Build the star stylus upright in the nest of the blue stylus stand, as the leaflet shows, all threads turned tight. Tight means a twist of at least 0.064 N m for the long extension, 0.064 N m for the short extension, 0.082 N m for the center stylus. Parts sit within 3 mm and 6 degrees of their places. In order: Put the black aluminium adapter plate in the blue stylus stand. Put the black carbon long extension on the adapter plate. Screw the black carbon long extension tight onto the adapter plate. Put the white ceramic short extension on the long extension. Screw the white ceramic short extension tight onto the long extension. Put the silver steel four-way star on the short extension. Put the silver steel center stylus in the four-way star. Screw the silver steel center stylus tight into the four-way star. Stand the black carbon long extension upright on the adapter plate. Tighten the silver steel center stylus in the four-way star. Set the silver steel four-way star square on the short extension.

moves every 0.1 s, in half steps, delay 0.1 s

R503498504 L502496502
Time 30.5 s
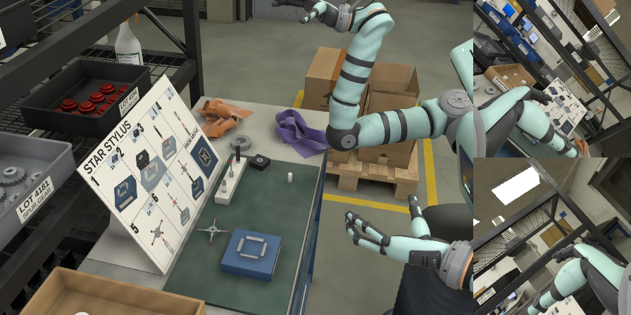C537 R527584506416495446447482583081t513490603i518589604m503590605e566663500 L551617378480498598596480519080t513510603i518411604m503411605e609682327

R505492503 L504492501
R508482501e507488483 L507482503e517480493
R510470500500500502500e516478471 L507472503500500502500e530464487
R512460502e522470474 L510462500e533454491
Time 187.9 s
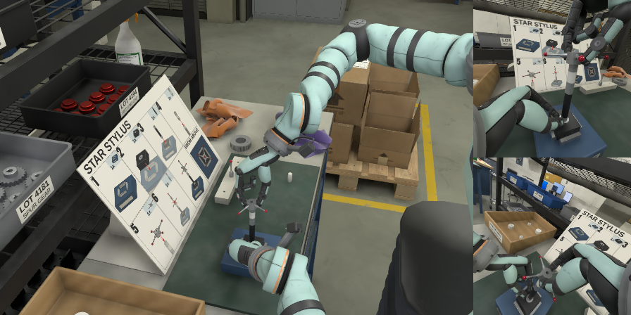C537 R503653423499594465400498497007t513526604i513553605m505537554e567601501 L502679417520567572596500473000t515468605i514454605m505463561e538647308

Rt500506498i500494498
hold
hold
Rt500503499i500497499
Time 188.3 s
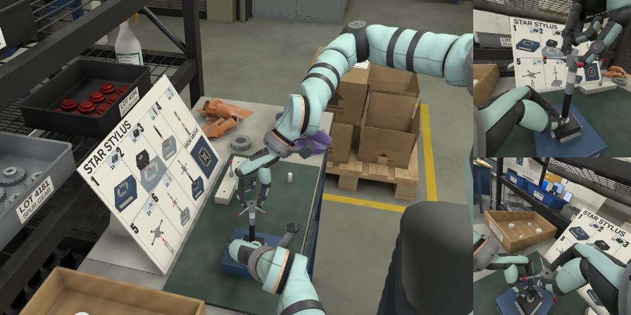C537 R503653423499594465400498497007t513526604i513553605m505537554e567601501 L502679417520567572596500473000t515468605i514454605m505463561e538647308

Rt500501500i500500501
Rt500499500i500501500
Rt500498500i500501500
Rt500498500i500502499
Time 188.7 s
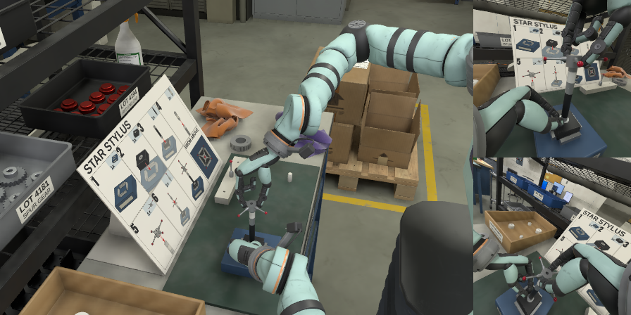C537 R503653423499594465400498497009t513525604i513555605m505537554e567600501 L502679417520567572596500473000t515468605i514454605m505463561e538647308

Rt500497500i500503500
Rt500494500i500506500m500500502
Rm500500504
Rm500500505
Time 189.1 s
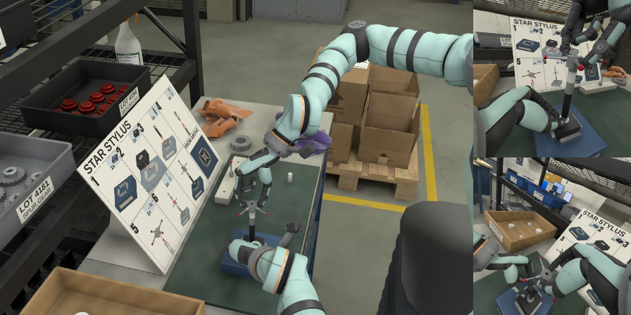C537 R503653423499594465400498497015t512521604i513559605m505537555e567600501 L502679417520567572596500473000t515468605i514454605m505463561e538647308

Rm500500505
Rm500500504
Rm500500502
Rm500500502
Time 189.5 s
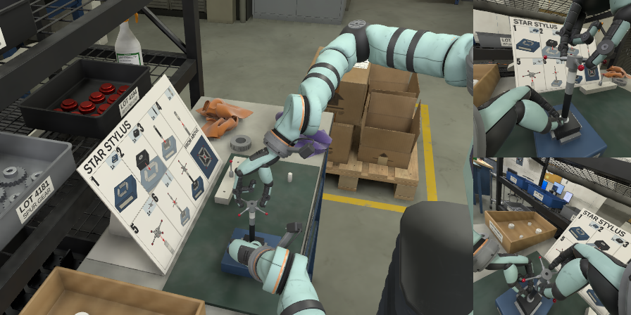C537 R503653423499594465400498497019t512518604i513561605m505537561e567600501 L502679417520567572596500473000t515468605i514454605m505463561e538647308

hold
R503492501
R502480503
R502472503
R502470503
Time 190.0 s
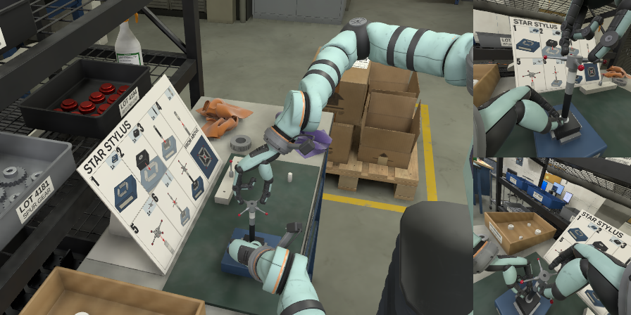C537 R504650423499594465400498497019t512518604i513561605m505537562e567598501 L502679417520567572596500473000t515468605i514454605m505463561e538647308

R502476503
hold
hold
hold
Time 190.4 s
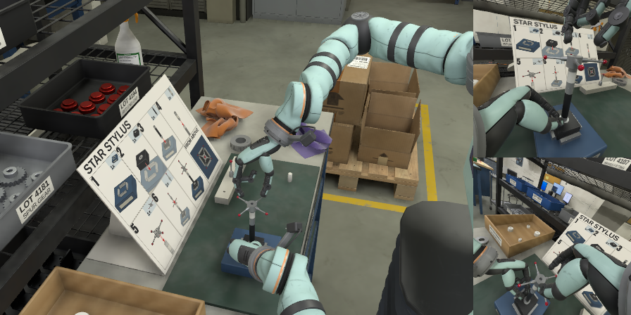C537 R504647424499594465400498497019t512518604i513562605m505537562e567596502 L502679417520567572596500473000t515468605i514454605m505463561e538647308

Rt500499500i500501500m500500501
Rt500493501i501508501m500500508
Rt500483502i502517502m499510528
Rt500477500i505523500m498534540
Rt501478498i506517499m500550534
Ri505511497m501539517
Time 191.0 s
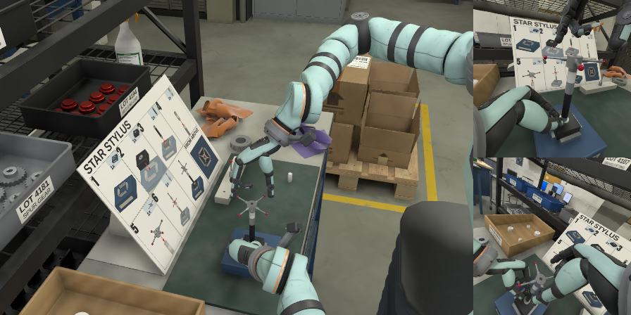C537 R504647423499594465400498497064t512497605i517584606m504563602e567596502 L502679417520567572596500473000t515468605i514454605m505463561e538647308

Rt500493498m502526503
Rt500497499
Ri501504499
hold
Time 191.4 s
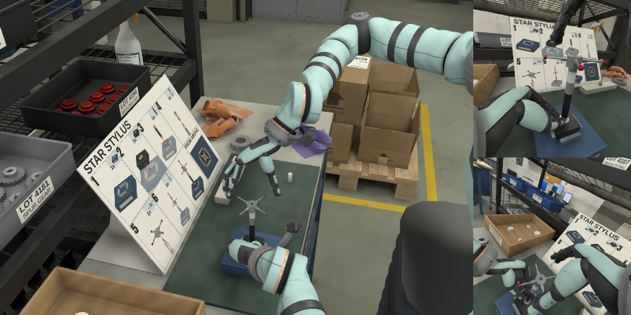C537 R504647423499594465400498497081t513490603i520586605m506589605e567596502 L502679417520567572596500473000t515468605i514454605m505463561e538647308

Rm500501500
hold
R501498502t500506501i500498501m500498500 L502502499
R501498518501496502500t500512501i500492501m500492500 L501494495t498502500i500497501
R499500538504490502500t500516501i500488501m500488500 L498484489t498505500i499495501m500500501
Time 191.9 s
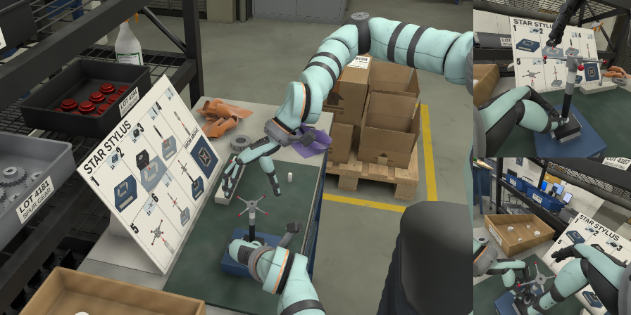C537 R504647424499594465400498497081t513492604i520588605m506588605e569596503 L502679417520567572596500473000t515468605i514454605m505463561e538647308

R499502563506484503500t500513500i500489500m500488500 L497466486500504500500t498506500i499494500
R499504586509478504500t500512500i500490499m500488500 L495452482502510499500t499505500i499495500e465450476
R500504597509476504500t500513500i500490500m500488500 L490444487503518498500e450426478
R499504599509476504500t500509500i500488500m500488500 L490442494505526497500
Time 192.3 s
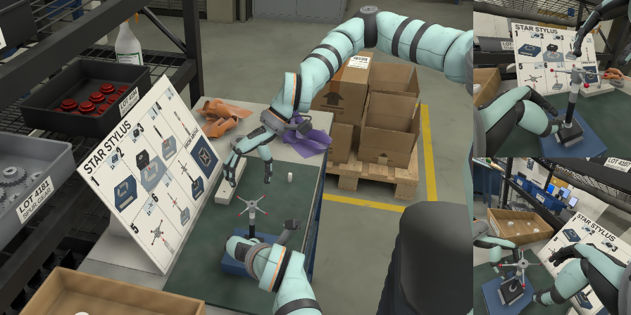C537 R503649440501596471402496483052t513509604i520573605m505574605e578593510 L501672414524566571595500468006t513474605i513448605m505463562e531637303

R498506600512474505500t500506500i500488500m500488500 L489442497506532494500
R496506597512474505500t500504500i500495500m500495500 L487442498506534494500
R496508581509476504500i500496500m500495500 L487446498507528496500
R495512563509480504500t499500500i500499500m500499500 L486456496505520497500
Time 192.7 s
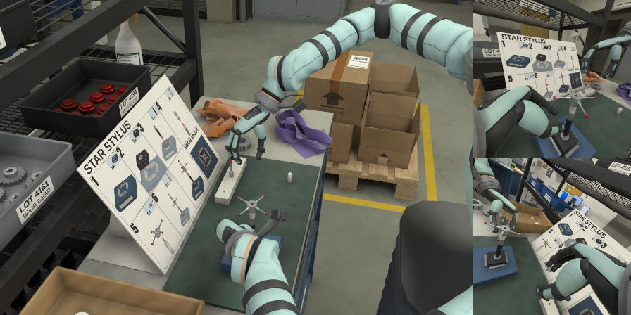C537 R502650462503598478407495465033t513517605i520562605m505562605e586592514 L499660413542562566585499447007t512475605i513447606m505463562e519612303

R494514554509480504500t500503499i500496499m500497499 L487460498503518498500
R488528555512474505500t500502500i500499500m500499500 L493456500503522498500
R476548558517464506500t500504499i500498499m500498499 L495456499505526497500
R469560559518460508500t500499500i500501500m500500501 L497472499505522497500
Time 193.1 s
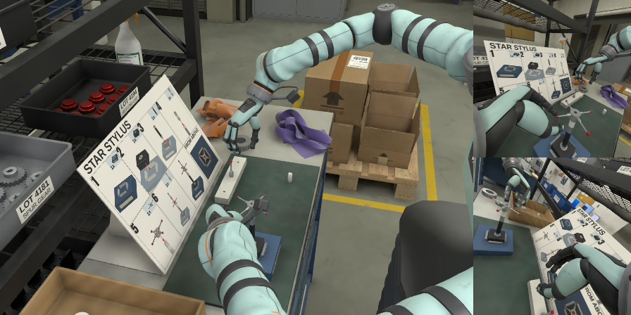C537 R499656476503599486415495447028t513519604i520559605m505560605e584600513 L497651413553560560575499434007t512475605i513447606m505463562e518612304

R467564558518460508500t500499500 L502494503503512498500
R474564547515468505500t500499501i500501501 L506510506
R486564529511480503500 L509518504
R495552512506490503500 L511516503
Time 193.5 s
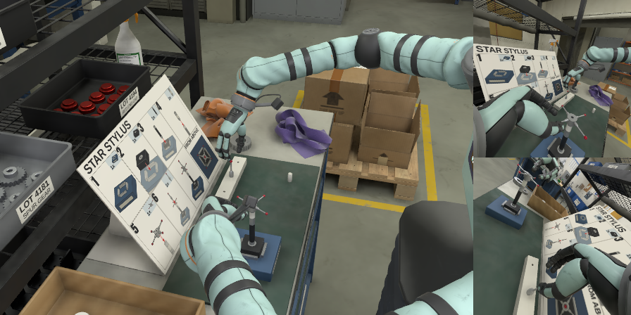C537 R492671487501600497432498427029t513519604i520560605m505560606e576612506 L497651414559558557570500428007t512475605i513447606m505463562e519616306

R499534503504496502500 L508510502
R502516499
R503506498503500501500
L502498499
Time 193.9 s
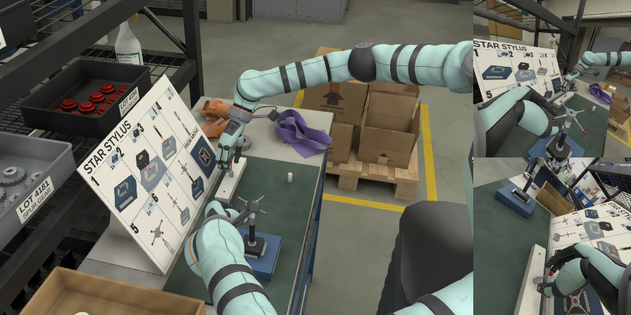C537 R492678489500600499435499424028t513519605i520560606m505560606e575615504 L498653414559558557570500428007t512475605i513447606m505463562e519618307

hold
hold
hold
hold
R502494496
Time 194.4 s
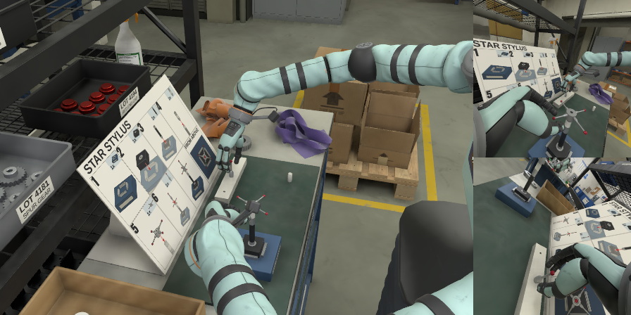C537 R492678489500600500435500424028t513519605i520560606m505560606e575615504 L498653414559558557570500428007t512475605i513447606m505463562e519618307

hold
hold
R502504499
R502512499
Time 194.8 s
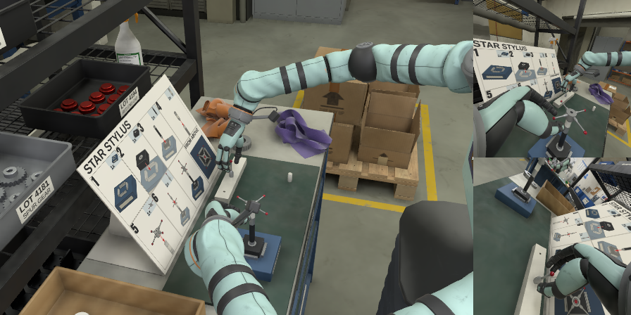C537 R492679488500600500435500424028t513519605i520560606m505560606e575615504 L498653414558558557570500428007t512475605i513447606m505463562e519618307

R503520498
R502526499
R501520497
R503512498
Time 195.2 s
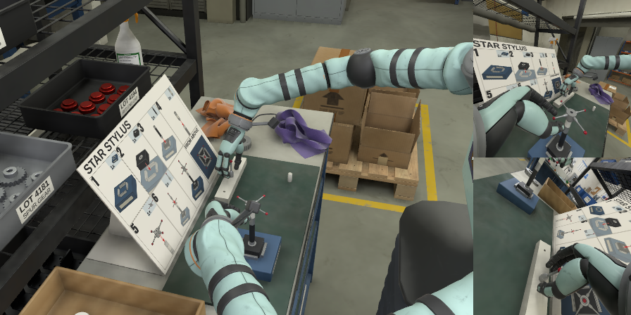C537 R491684488500600499435500424028t513519605i520560606m505560606e574619502 L498653414558558557570500428007t512475605i513447606m505463562e519618307

R503504498
hold
hold
Rt500504500i500496500m500496500
Rt500506500i500494500m500494500
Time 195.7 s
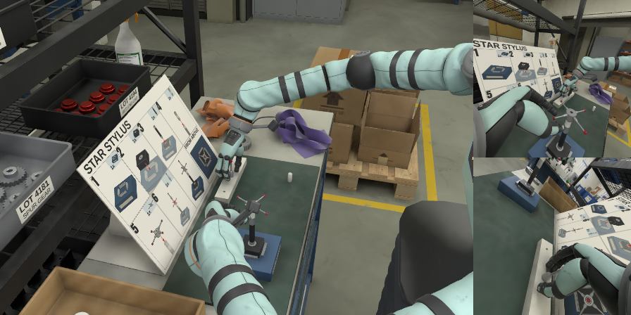C537 R492685488500600500435500424027t513520605i520559606m505559606e574619501 L498653414558558557570500428007t512475605i513447606m505463562e519618307

Rt500506500i500494500m500494500
Rt500506500i500493500m500494500
Rt500506500i500493500m500494500
Rt500506499i500493499m500494499
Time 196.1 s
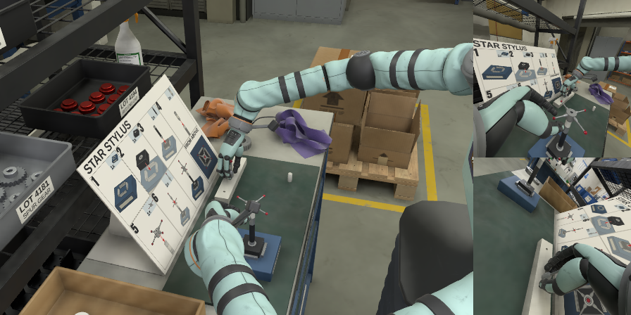C537 R492685488500600500435500424012t513527605i520551606m505551606e574619501 L498653414559558557570500428007t512475605i513447606m505463562e519618307

Rt500506499i500493499m500493499
Rt500504500i500494500m500494500
Rt500503499i500498499m500498499
Rt501509497i499497498m499497498
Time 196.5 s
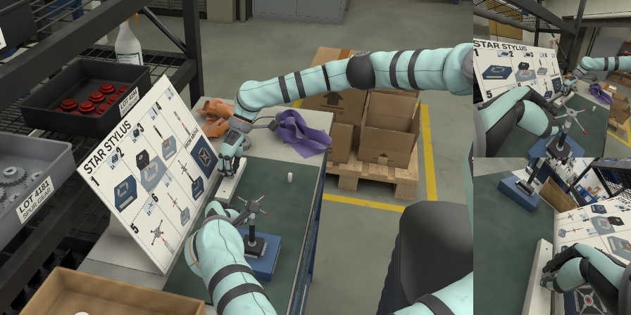C537 R492685488500600500435500424006t513528605i521546606m506547606e574619501 L498653414558558557570500428007t512475605i513447606m505463562e519618307

Rt502515494i498496497m499495496
hold
Ri498493498m500493497
R502494499t501512496
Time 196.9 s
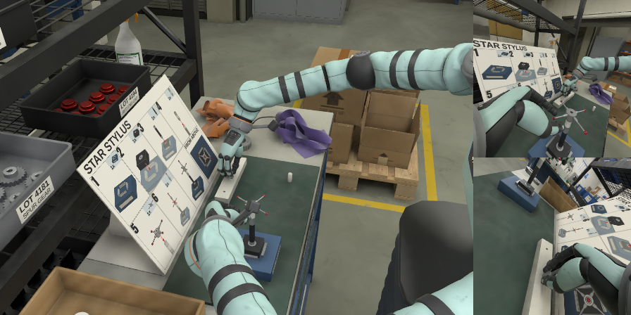C537 R492685488500600500435500424004t513531604i520548605m505548605e574619501 L498653414559558557570500428007t512475605i513447606m505463562e519618307

R502488499
R503480498
R503476498e497482506
R502468499
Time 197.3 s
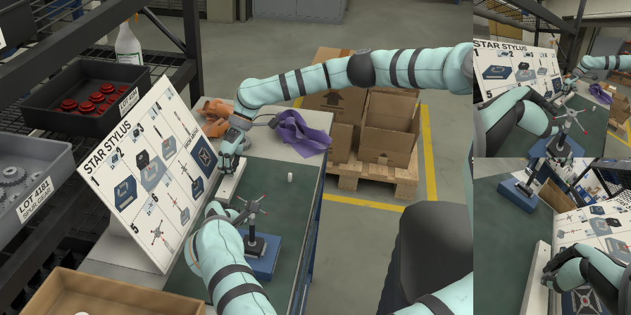C537 R492682488500600500435500424004t513531604i520547606m505547605e575617503 L498653414559558557570500428007t512475605i513447606m505463562e519618307

R502460499
R502464499
R502472496
R503484498
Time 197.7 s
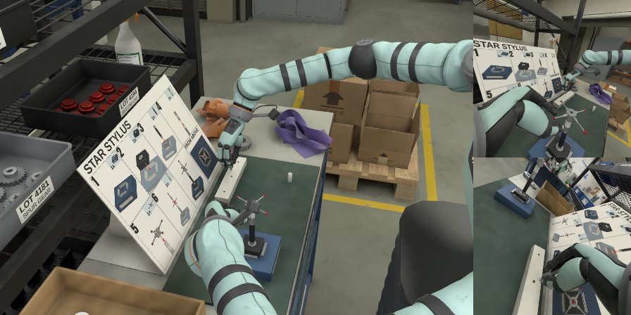C537 R492675488500600500434500424004t513531604i520547606m505547605e575613505 L498653414558558557570500428007t512475605i513447606m505463562e519618307

hold
R502496499
hold
R502494496
R506484483500498500500
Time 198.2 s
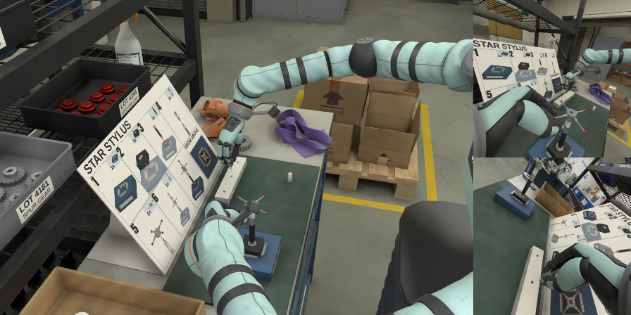C537 R492675488500600500435500424004t513531604i520547606m505547605e575612505 L498653414559558557570500428007t512475605i513447606m505463562e519618307

R509472467500494500500
R512456445498490501500
R514442428498488501500
R516436419498486501500t500513495
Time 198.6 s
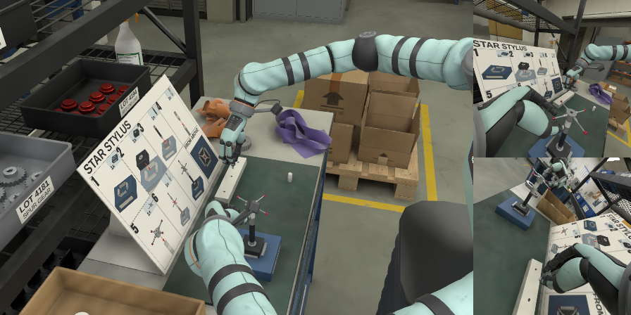C537 R494666477499600499440499420004t513531604i520547606m505547605e577608507 L498653414559558557570500428007t512475605i513447606m505463562e519618307

R517436417498486501500
R517436417496486500500e486466496
R517438417496484500500
R517446414498484501500
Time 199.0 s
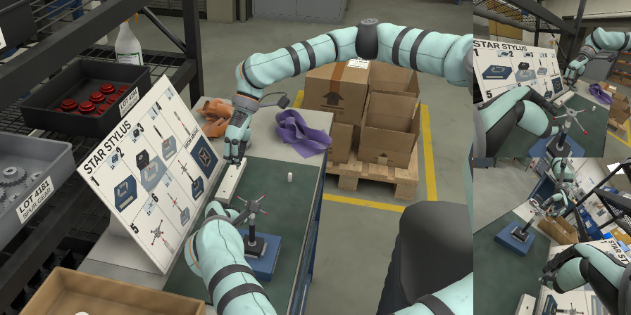C537 R497653459499600498449497414004t513531604i520547606m505548606e575600507 L498653414559558557570500428007t512475605i513447606m505463562e519618307

R519454408498484501500
R519460404496484500500
R518466402496482500500
R519468404497482502500
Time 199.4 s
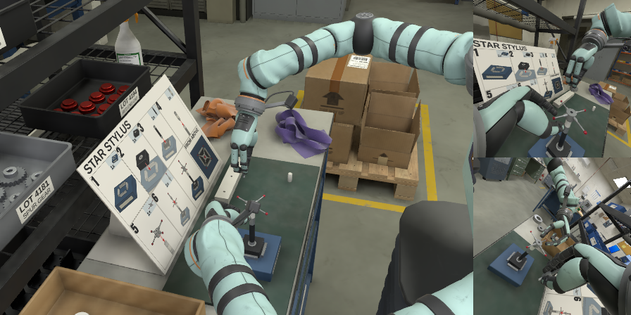C537 R501645438498600496460496408004t513531604i520547606m505548606e569597503 L498653414559558557570500428007t512475605i513447606m505463562e519618307

R519470408497484502500
R516486428497488502500e470494471
R510504453498492501500
R506512478
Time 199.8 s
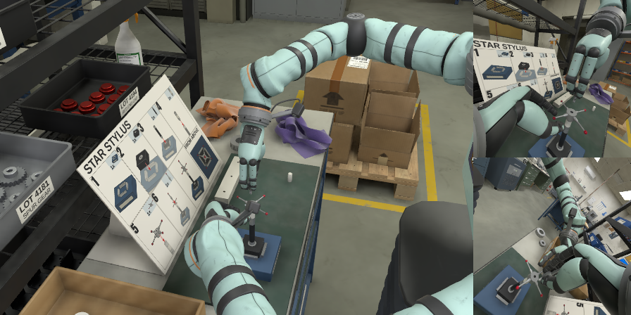C537 R503643422498600494469494405004t513531604i520547606m505548606e563596497 L498653414559558557570500428007t512475605i513447606m505463562e519618307

R504512495
R504508500
hold
Rt500512496i499493497m499493496
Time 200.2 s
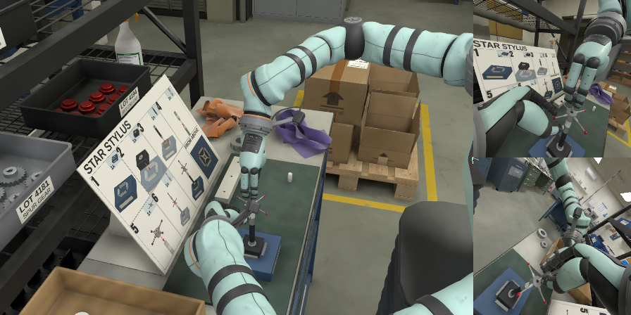C537 R504644421498600494469494405004t513531604i520547606m505548606e562597497 L498653414558558557570500428007t512475605i513447606m505463562e519618307

hold
hold
hold
R501498502
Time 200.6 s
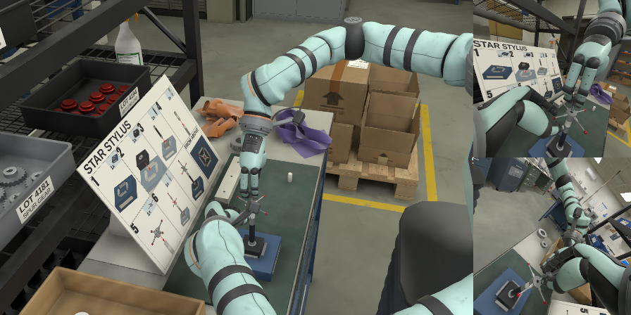C537 R504644421498600494469494405003t512531604i520545605m505547605e562597497 L498653414559558557570500428007t512475605i513447606m505463562e519618307

hold
R503498501
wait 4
R504498500
R505500501
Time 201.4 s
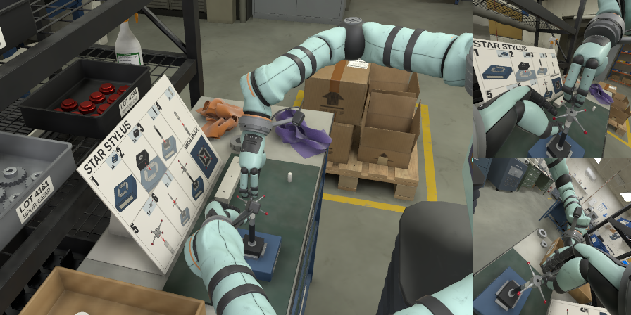C537 R504645422498600494469494405003t512531604i520545605m505547605e563597497 L498653414559558557570500428007t512475605i513447606m505463562e519618307

R505504501
R503506501
R502506499
R502506499
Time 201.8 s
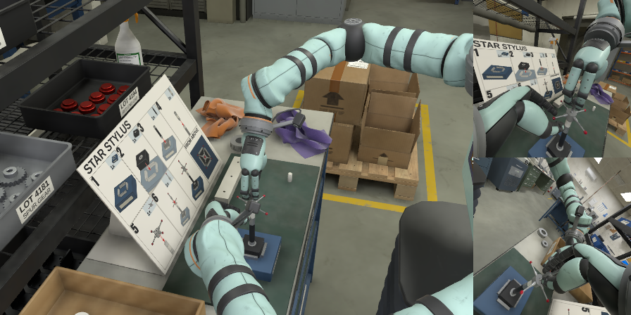C537 R504646422498600494469494405003t512531604i520545605m505547605e563598497 L498653414559558557570500428007t512475605i513447606m505463562e519618307

R503506498
R504506500
R503506501
R503504501
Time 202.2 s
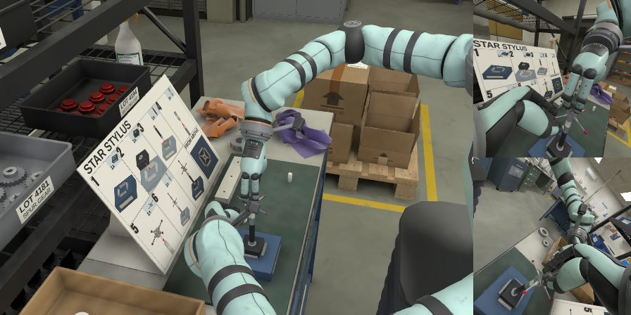C537 R504648422498600494469494405003t512531604i520545605m505547605e563600497 L498653414559558557570500428007t512475605i513447606m505463562e519618307

R503502501
hold
hold
R502498499507522496500
R501500497512550493500t502511496
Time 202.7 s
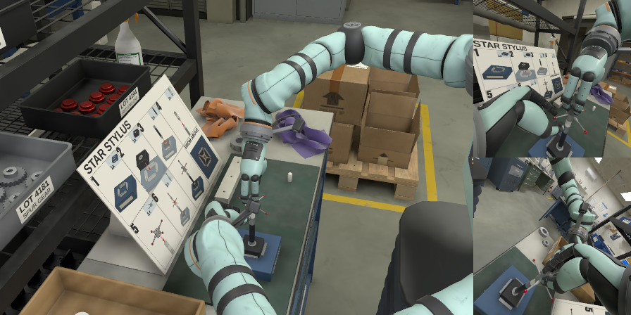C537 R504649422498600495467494406003t512531604i520545605m505547605e563598497 L498653414558558557570500428007t512475605i513447606m505463562e519618307

R502500499509574495500i498495498m500493497 L504498500
R504500500503592498500m500494497
R504500500500602500500t502510497 L503496498
R502500499501606502500
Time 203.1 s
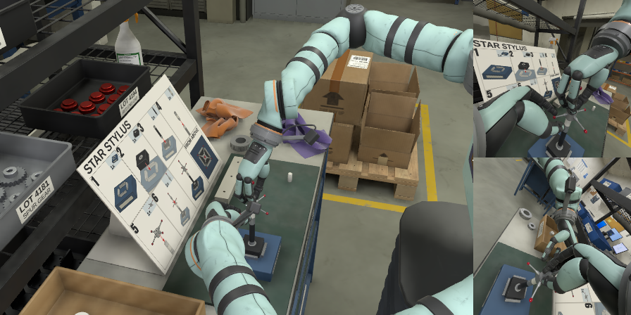C537 R504649422501600501419501441003t512531604i520546605m505548605e561588495 L498653414559558557570500428007t512475605i513447606m505463562e519618306

R501500497501608502500 L503498501
R501500497499606503500t502508498i499496499m500495498 L504498500502500499500
R502500499501588502500t501503499i500499499m500498499
R502498499503564501500t500499500i500501500m500501500
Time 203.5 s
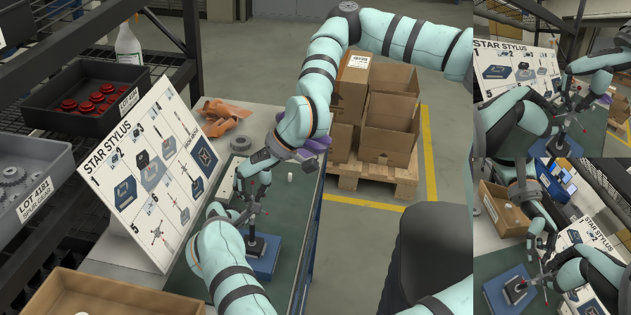C537 R504649421500600499401500516004t512530604i520546605m505548605e553584484 L498653414559557557570500428007t512475605i513447606m505463562e519618306

R502498499502536499500m500502500
Rt500498500i500502500m500502500
R504498502t500498500i500503500m500503500
Rt500496500i500505500m500504500
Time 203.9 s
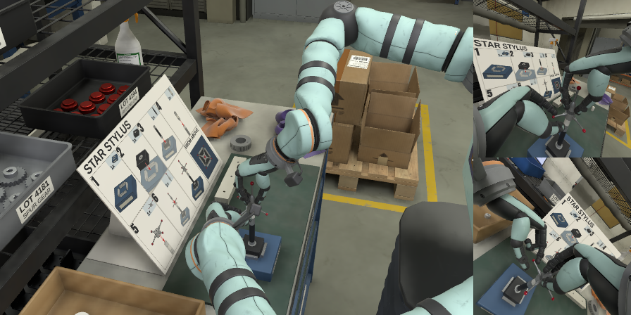C537 R504649421500600500407500537009t511528604i520548605m505550605e551582479 L498653414559557557570500428007t512475605i513447606m505463562e519618306

hold
Rt501498500i500504500
R503498501500490500500
R503496501500468500500m501501500
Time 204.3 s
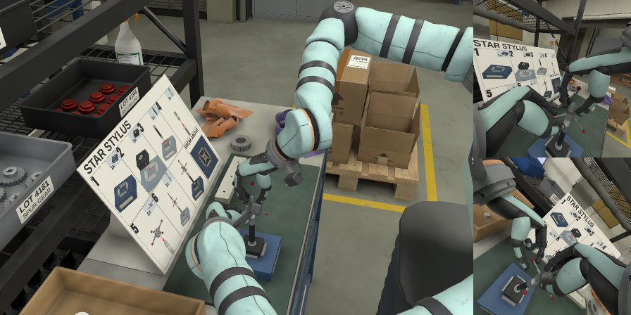C537 R504649421500600500406500535016t512525604i520553605m505553605e552583480 L498653414559557558570500428007t512475605i513447606m505463562e519618306

R504496500500442500500
R504496502500414500500i500501500
R505496504498396501500
R503496505498394501500
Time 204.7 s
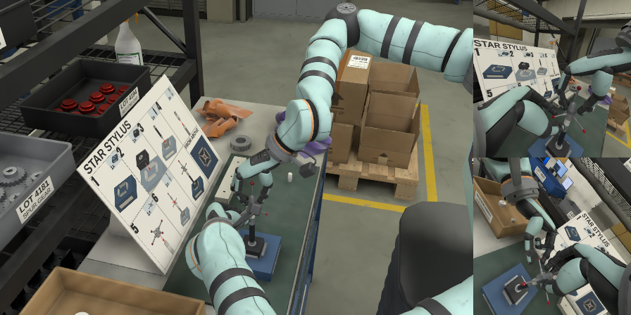C537 R504649421501600501401501485016t512525604i520554605m505554605e559588492 L498653414559557558570500428007t512475605i513447606m505463562e519618306

R502496503499396498500
R501496502497398499500
R498494501498400501500
R497494499498396501500
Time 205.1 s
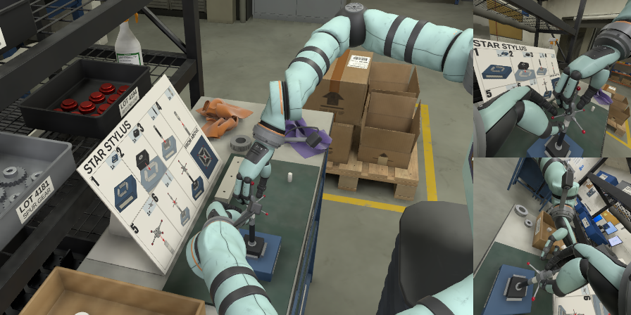C537 R504649422500600502440502420017t512525604i520554605m506554605e562592496 L498653414559557557570500428007t512475605i513447606m505463562e519618306

R499494498497392499500
R502494499496390498500
R503494498499388498500
R502494496499388498500
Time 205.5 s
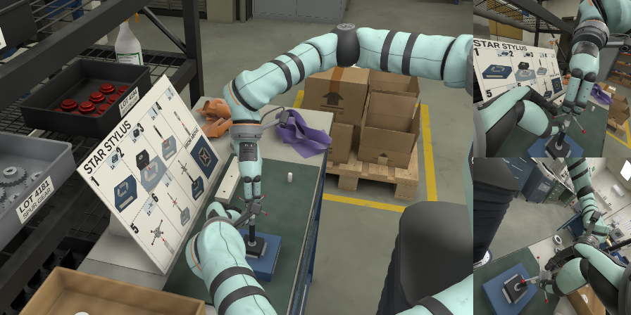C537 R503648422500600500518500402017t512525604i520554605m506554605e554600485 L498653414559557557570500428007t512475605i513447606m505463562e519618306

R502494496500396500500t500503500i500498500m500497500e451506399
R502494496502416499500t500505500i500497500m500496500
R503496498503440501500i500497500m500496500 L503496501
R503496501503468501500t500505500i500496500m500496500
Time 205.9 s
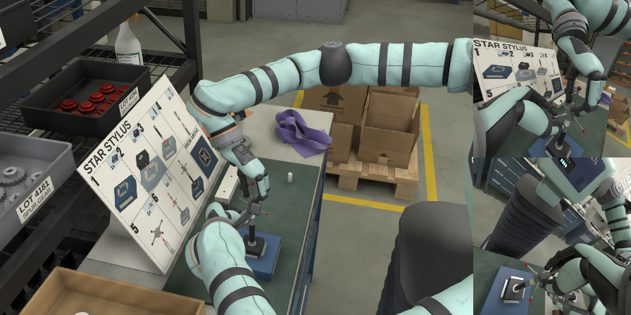C537 R503648421500600499578499437011t512528604i520552605m506551605e547600468 L498653414559557558570500428007t512475605i513447606m505463562e519618306

R504496502503496501500t500504500i500496500m500496500
R504498502502524499500t500501500m500496500e509518516
R504498502500550500500t500499500i500501500m500495500
R505498501500580500500t501505498i500499499m500499499
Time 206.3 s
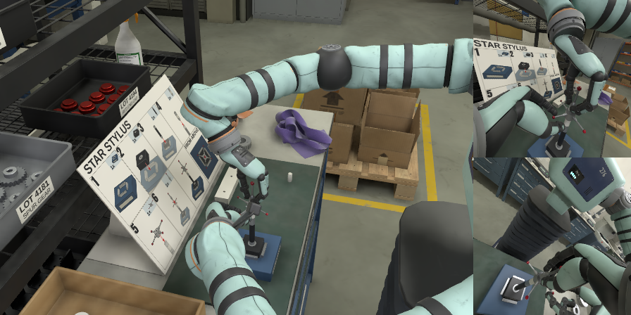C537 R503648421500600500575500433007t512529605i520549605m506548605e548603471 L498653414559557558570500428007t512475605i513447606m505463562e519618306

R506498503500602500500t502510497i499498499m500499499
R505498504500608500500t502514496i499495499m499498498
R504498502498610501500t502511496
R504498500498610501500t503509497i499493498
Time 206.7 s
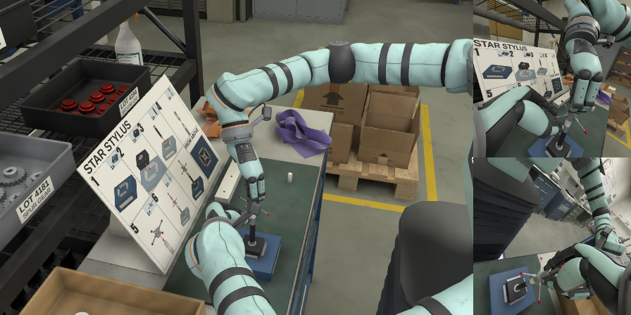C537 R503648422500600501509501400003t511533604i520551606m505547605e558605490 L498653414559557557570500428007t512475605i513447606m505463562e519618306

R506498499498610501500i499492497
R505500497498610501500m500498499e523468533
R505498497498610501500
R502498496498610501500
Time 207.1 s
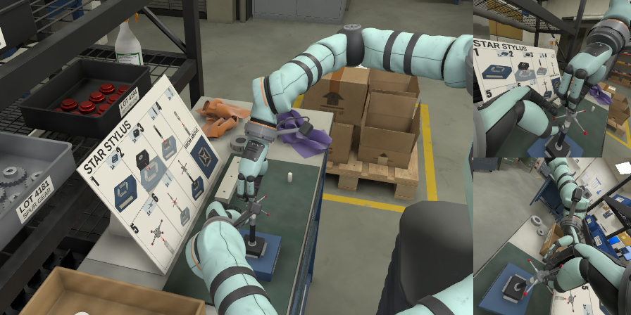C537 R504648422501600501432501427002t511533604i521550605m505545604e563598497 L498653414559557557570500428007t512475605i513447606m505463562e519618306

R502500496499610503500
R502498496501610502500
R501498497501606502500t503506498i498495498m500499500
R501498497501586502500t501502500i499499500m500499500
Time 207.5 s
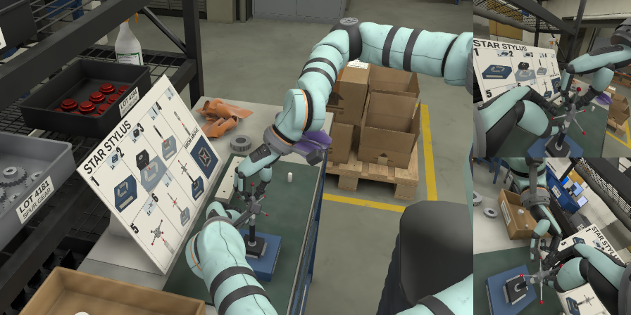C537 R504648421501600499400501501002t510533604i521550605m505545604e556594488 L498653414559557557570500428007t512475605i513447606m505463562e519618306

R501498497502554503500t500499500i500501500m500501500
R502498499503506501500t500499500i500501500m500502500
R504498502502460499500t501498500i500502500m500503500
R505498504500422500500t501498500i500503500m500504500
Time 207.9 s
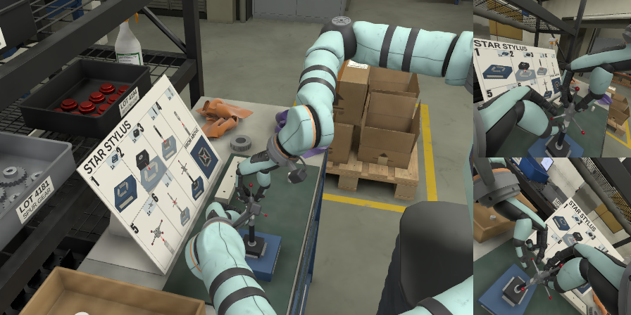C537 R504648421500600500402500519005t510531604i521552605m505546604e554594486 L498653414559557558570500428007t512475605i513447606m505463562e519618306

R505498504500400500500t501496500i501504500m500505500
R503498505500392500500t500497500m500503500
R502496503498388501500i500502500
R500494500498390501500i500499500
